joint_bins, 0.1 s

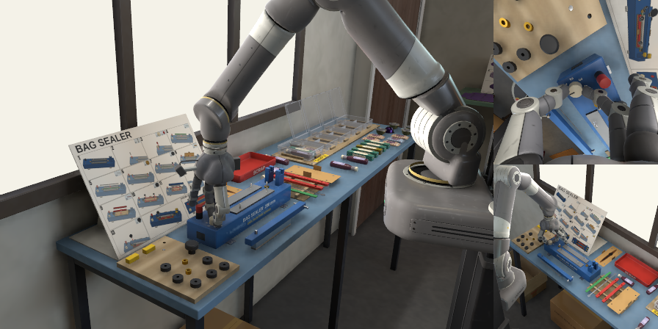R joints -20 36 -21 110 8 43 27, 575 22 66, 1 -1 -100, 63 -77 2, 21, tips 0 -24 175, 30 101 174, 0 21 176, -30 95 176. Torso joints 770. Base. Camera 196 1032 595, 27 -90 -34, -96 -29 3

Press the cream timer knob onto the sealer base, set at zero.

127 126 127 128 126 130 128 36 128 128 128 128 128 128 128 130 128 128 128 128 128 128 128 128
